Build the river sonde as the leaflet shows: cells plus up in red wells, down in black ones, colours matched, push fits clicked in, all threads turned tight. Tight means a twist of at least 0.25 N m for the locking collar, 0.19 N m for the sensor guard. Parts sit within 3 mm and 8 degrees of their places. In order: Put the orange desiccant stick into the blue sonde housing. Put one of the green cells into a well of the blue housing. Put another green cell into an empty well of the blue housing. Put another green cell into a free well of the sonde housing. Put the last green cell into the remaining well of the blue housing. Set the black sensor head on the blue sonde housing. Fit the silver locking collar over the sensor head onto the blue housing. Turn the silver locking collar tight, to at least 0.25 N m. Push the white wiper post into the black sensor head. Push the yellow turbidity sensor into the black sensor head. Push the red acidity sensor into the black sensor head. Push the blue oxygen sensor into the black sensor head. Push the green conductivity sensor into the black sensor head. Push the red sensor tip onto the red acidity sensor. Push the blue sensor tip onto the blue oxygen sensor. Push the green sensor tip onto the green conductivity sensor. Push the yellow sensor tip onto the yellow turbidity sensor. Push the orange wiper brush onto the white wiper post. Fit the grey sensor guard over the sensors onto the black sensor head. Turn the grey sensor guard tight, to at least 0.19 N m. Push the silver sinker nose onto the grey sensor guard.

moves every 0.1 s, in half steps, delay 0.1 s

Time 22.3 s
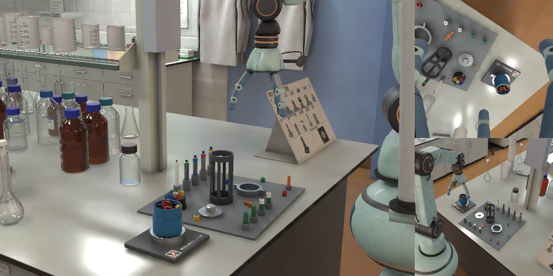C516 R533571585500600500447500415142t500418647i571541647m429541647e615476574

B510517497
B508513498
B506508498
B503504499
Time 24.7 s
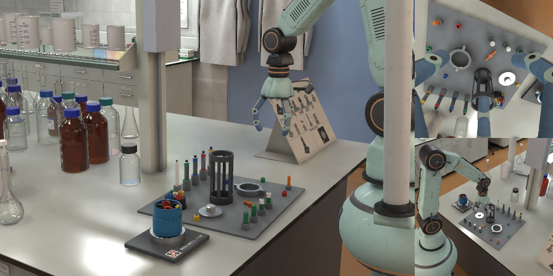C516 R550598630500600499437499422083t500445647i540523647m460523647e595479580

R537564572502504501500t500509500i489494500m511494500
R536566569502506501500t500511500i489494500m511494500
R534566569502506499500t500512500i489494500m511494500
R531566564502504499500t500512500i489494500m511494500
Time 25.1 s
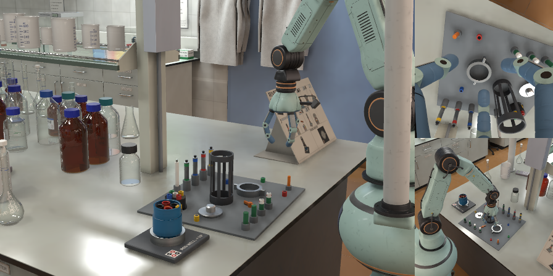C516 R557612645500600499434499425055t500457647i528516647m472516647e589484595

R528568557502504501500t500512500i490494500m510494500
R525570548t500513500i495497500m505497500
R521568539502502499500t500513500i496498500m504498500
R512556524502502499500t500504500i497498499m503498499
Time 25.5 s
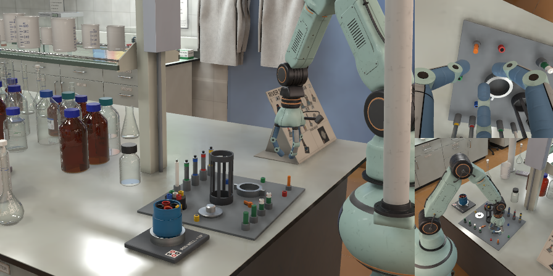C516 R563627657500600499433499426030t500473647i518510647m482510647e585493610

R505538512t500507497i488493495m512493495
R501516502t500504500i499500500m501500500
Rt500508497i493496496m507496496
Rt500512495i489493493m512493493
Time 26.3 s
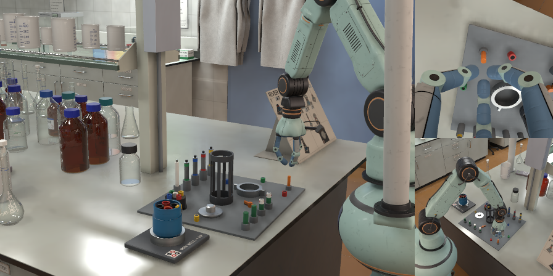C516 R564633659500600500432500427016t500483646i513507646m487507646e583498617

Ri502501500
R500504500
R500516500
R499530502
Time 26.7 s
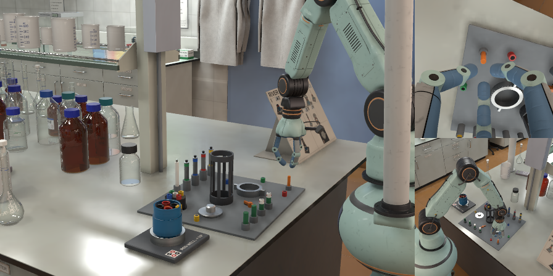C516 R564634659500600500432500427021t500482647i516509646m484509646e583498617

R499542502
R502550501
R502542501
R500530500
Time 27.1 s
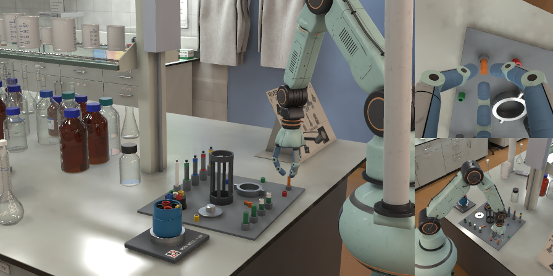C516 R565643660500600500432500427021t500482647i516509646m484509646e580503622

R501514498
hold
R500500500
Rt500505500i496498500m504498500
hold
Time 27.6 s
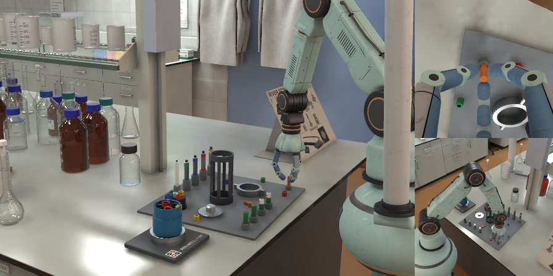C516 R565646660500600500432500427021t500482647i516509646m484509646e579506624

Rt500505500i496498500m504498500
Rt500505500i496498500m504497500
Rt500505500i496498500m504497500
Rt500505500i496497500m504497500
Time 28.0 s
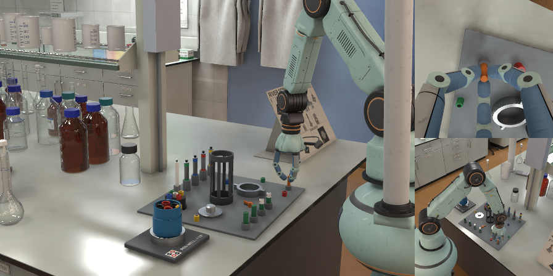C516 R564646660500600500432500427010t500488647i512507647m488507647e579506625

Rt500501499i498499499m502499499
Rt500505497i493496496m507496496
Rt500509494i488493492m511494492
Rt500511494i486492491m514492491
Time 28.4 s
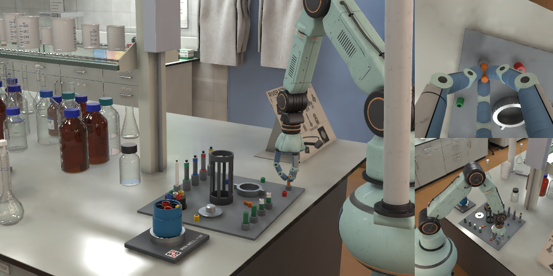C516 R564646660500600500432500427006t500490647i510506647m490505647e579506624

R500498500m513493492
R500484500i487493492
R500466500
R495446495
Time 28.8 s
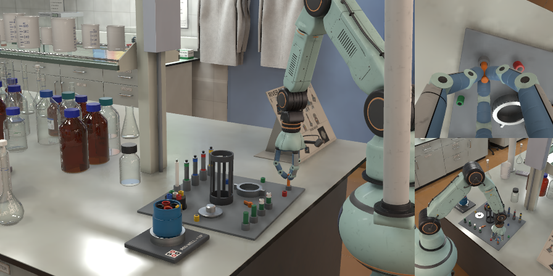C516 R564644660500600500432500427005t500491646i509506646m491505646e580505624

R485434486
R469430469
R452432452
R441442441
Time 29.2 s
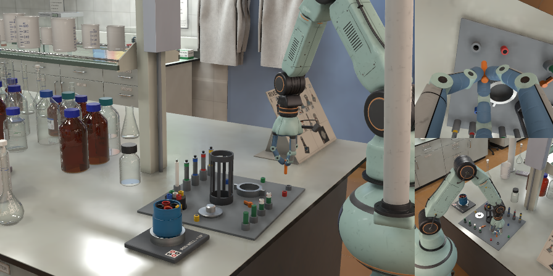C516 R560630655500600501432501427005t500491646i509506646m491505646e582496614

R432452437
R429460432
R429466430
R426470427
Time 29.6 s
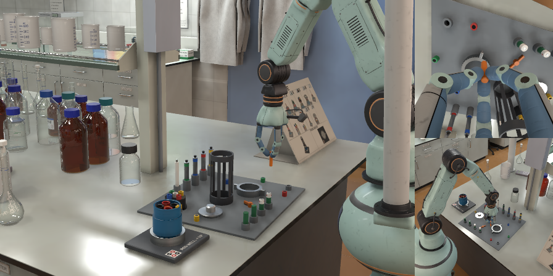C516 R545619640500600501432501427005t500491646i509506646m491505646e580489600

R424474426
R423476424
R423478424
R421480423
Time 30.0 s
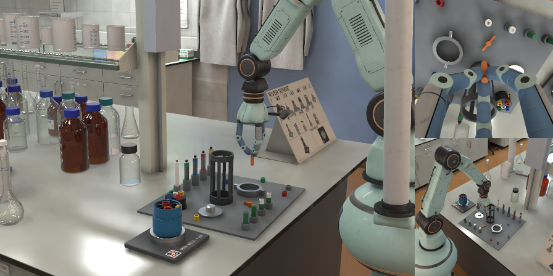C516 R529614624501600501432501427005t500491646i509506646m491505646e577487591

R421482423
R421482423
R423480424
R421482423
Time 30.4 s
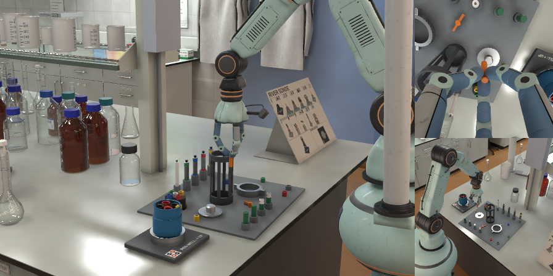C516 R513609607500600501432501427005t500491646i509506646m491505646e572488584

R423484424
R421486423
R423488424
R425492424
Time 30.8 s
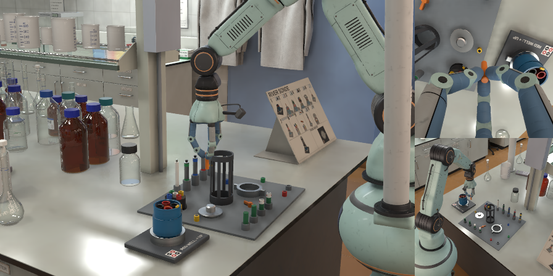C516 R496605590500600500432501427005t500491646i509506646m491505646e565491578

R426498427
R428506429
R431514432
R439532441
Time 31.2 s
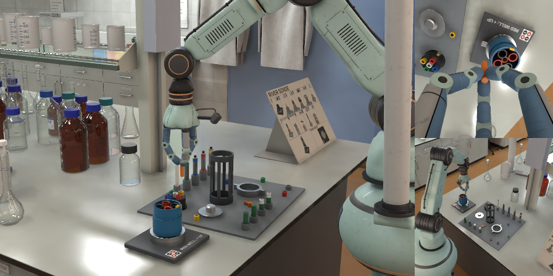C516 R480605574501600500432501427005t500491646i509506646m491505646e555497572

R449546449
R471546470
R488536489
R498518499
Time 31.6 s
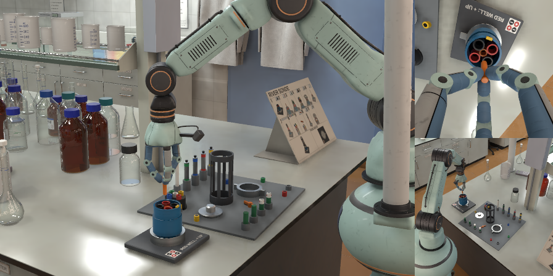C516 R471614565501600500432500427005t500491646i509506646m491505646e545506568

R502506501
hold
hold
R501504502
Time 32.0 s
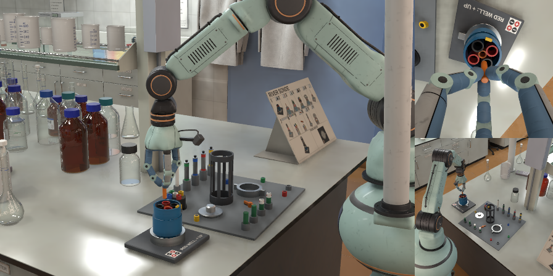C516 R471616565500600500432500427005t500491646i509506646m491505646e544507568

R503510503i488492492m512492493
R506514502498500501500
R506514502
R506512502
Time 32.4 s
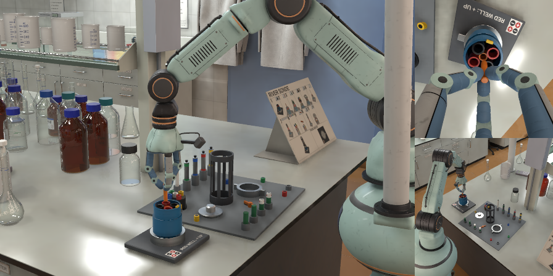C516 R472618565499600499432499427005t500491646i509505646m491505646e544507568

R504510501
R502514501
R500520500
R500524500
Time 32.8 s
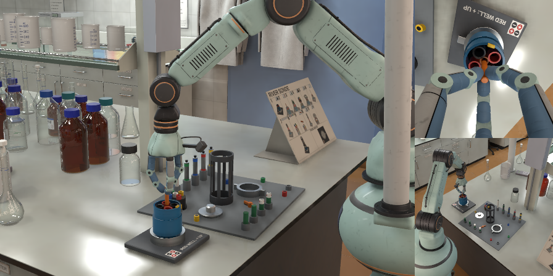C516 R473621565499600499432499427005t500491646i509505646m491505646e543507568

R500524500
R500524500
R500520500
R500512500
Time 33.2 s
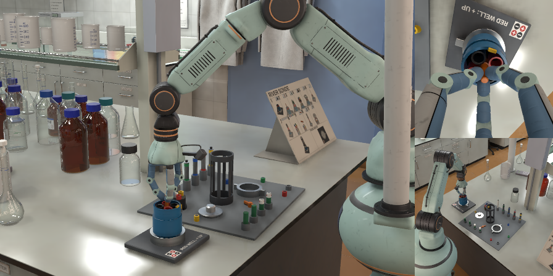C516 R472626565499600499432499427005t500491646i509505646m491505646e541510568

hold
hold
Rt500507496i491494494m510495494
Rt500503499i497498498m503498498
Rt500499500i501501500m499500500
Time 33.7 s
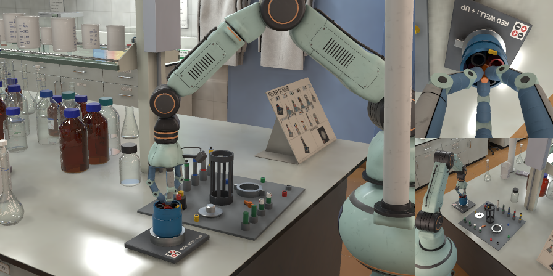C516 R472627565499600499432498427005t500491646i510505646m491505646e540511568

Rt500497500i502502500m497501500
Rt500495500i504502500m496502500
hold
Rt500497500i502501500
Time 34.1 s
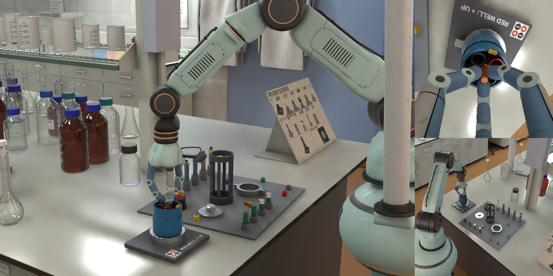C516 R472627565499600499432498427011t500487646i512507646m488506646e540510568

Rt500498500m499501500
R500498500m499501500
R500484500t500499500i501501500
R502468501t500499500
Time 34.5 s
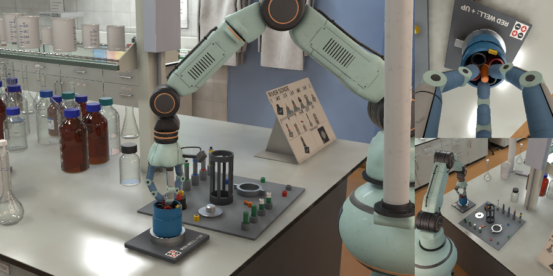C516 R473627565499600499432499427016t500484646i514508646m486508646e540510568

R507452506
R517444513
R541454531500502500500
R565470550500504500500t500497500i503501500m497502500
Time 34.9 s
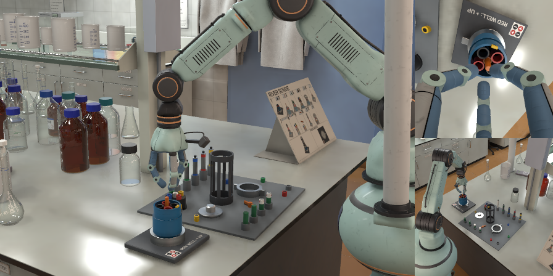C516 R475616567499600499432498427018t500483646i515509646m485508646e545505569

R581488562
R584502565501504498500
R584512565
R584518565501504498500
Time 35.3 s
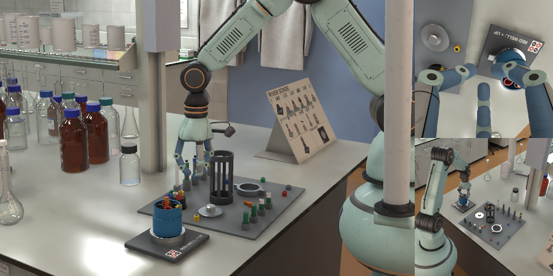C516 R493615581499600499430498429024t500480646i517510646m483510646e557496574

R588520566501506498500
R586520566
R586520566502504499500
R586520566502504499500
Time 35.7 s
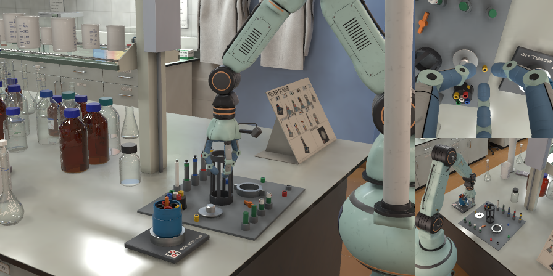C516 R511619596499600499428498431024t500480646i518510646m482510646e565491581

R587522564502504499500
R585528563
R579532562501504498500
R576538559
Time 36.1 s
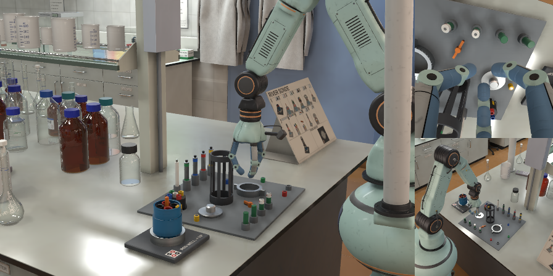C516 R530625610499600499426499433024t500480646i518510646m482510646e571489587

R567546551502504499500
R555554541
R533548525
R515536512
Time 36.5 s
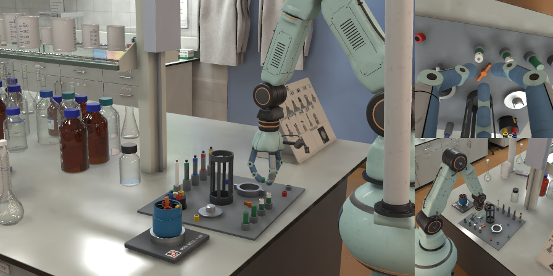C516 R543635620500600499424499435024t500480646i518510646m482510646e571493597

R505518503
R502506501
R500500500
hold
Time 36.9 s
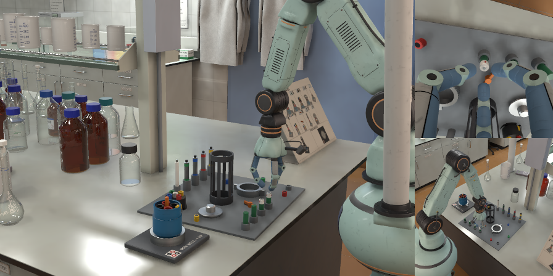C516 R544638621500600500424500435024t500480646i518510646m482510646e568495600

R500502500
R498516499
R498530499
R498532499
R500526500
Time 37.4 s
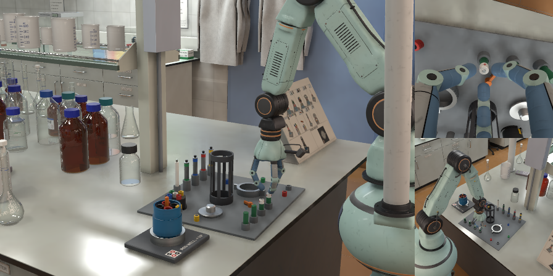C516 R544642621500600500424500435024t500480646i518510646m482510646e566498602

R500514500
hold
hold
Rt500505500i496498500m504498500
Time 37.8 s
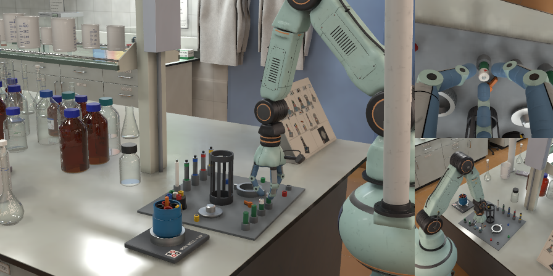C516 R544645621500600500424500435024t500480646i518510646m482510646e564500604

hold
Rt500505500
Rt500505500i496498500m504498500
Rt500505500i496498500m504498500
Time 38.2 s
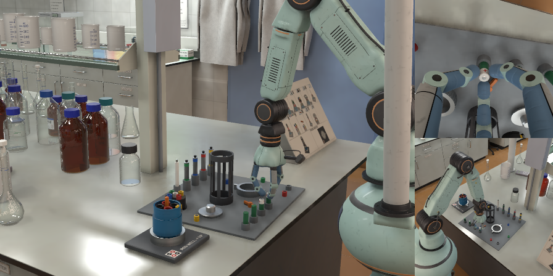C516 R544645621500600500424500435015t500486646i514508646m486508646e564500604

Rt500505500m504498500
Rt500501499i499499499m501499499
Rt500504497i494496496m506496496
Rt500508495i489493493m511493493
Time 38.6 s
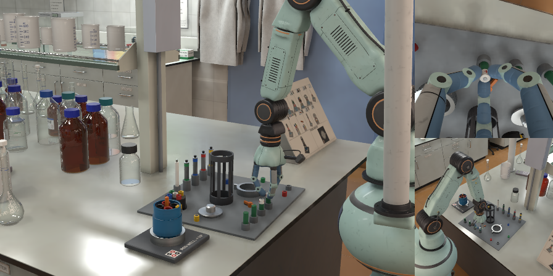C516 R544645621500600500424500435012t500488647i513507647m488507647e564500604

Rt500511494i487492492m513492492
R500492500t500510495i487493493
R500478500m512493493
R500462500
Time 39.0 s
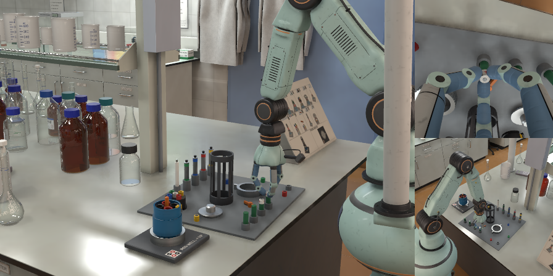C516 R544644621500600500424500435009t500489646i511506646m489506646e564500604

R499448498
R487438488500502500500
R468434473
R449436458501502498500
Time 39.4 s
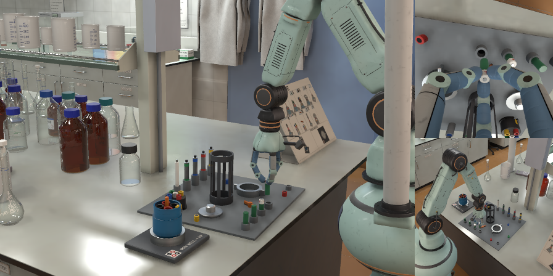C516 R542632619500600500424500435009t500489646i511506646m489506646e571493597

R437446448
R430456442498502499500
R428462442498504499500
R425466439500504500500
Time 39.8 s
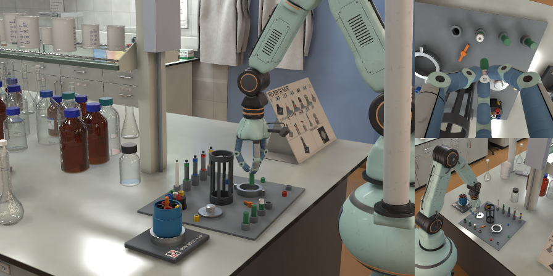C516 R528621608501600501423501437009t500489646i511506646m489506646e573488587

R422470434499504502500
R424472435
R424472437498504499500
R424472437
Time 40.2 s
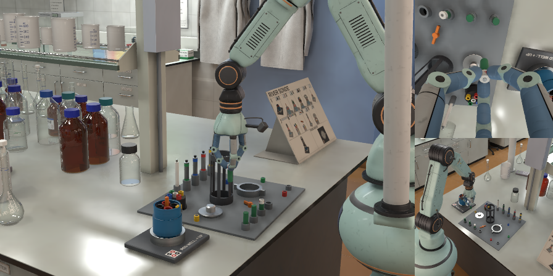C516 R512614593501600501421501439009t500489646i511506646m489506646e570488580

R422474434499502502500
R422474434499504502500
R424476435
R424480437498502499500
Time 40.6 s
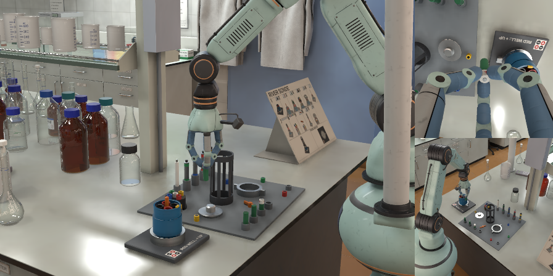C516 R495608579501600501419501441009t500489646i511507646m489506646e563491574

R422484436500504500500
R429496440499504502500
R432510443
R449528458499502502500
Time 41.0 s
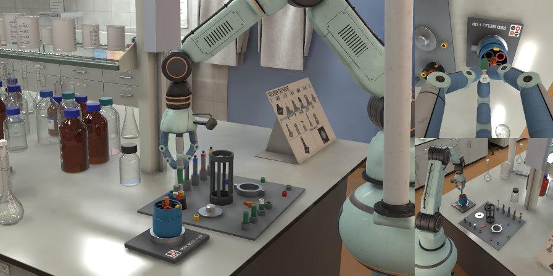C516 R479606565501600501418501443009t500489646i511507646m489506646e554497568

R471550476i489492493m513494493
R488554489
R497544497
R500526500
